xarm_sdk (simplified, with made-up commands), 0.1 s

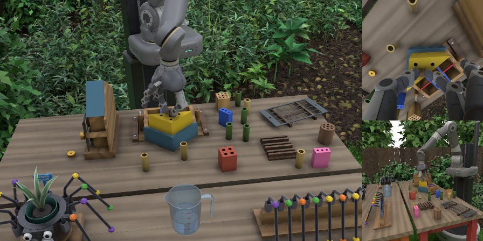R 482 -141 150, -7 -2 -100, -90 -42 7, 8, tips 0 -18 175, 30 95 176, 0 13 178, -30 95 176. Base. Camera 1534 -568 863, -76 34 -56, 43 90 -4
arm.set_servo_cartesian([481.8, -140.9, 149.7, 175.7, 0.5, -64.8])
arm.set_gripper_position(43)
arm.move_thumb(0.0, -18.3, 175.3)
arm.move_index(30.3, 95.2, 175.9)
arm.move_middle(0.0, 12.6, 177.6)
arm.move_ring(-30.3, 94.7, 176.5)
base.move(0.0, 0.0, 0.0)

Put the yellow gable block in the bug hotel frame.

arm.set_servo_cartesian([481.3, -141.4, 144.5, 175.7, 0.5, -64.8])
arm.set_gripper_position(0)
arm.move_thumb(0.0, -5.0, 169.7)
arm.move_index(30.3, 94.8, 176.1)
arm.move_middle(0.0, -7.7, 167.2)
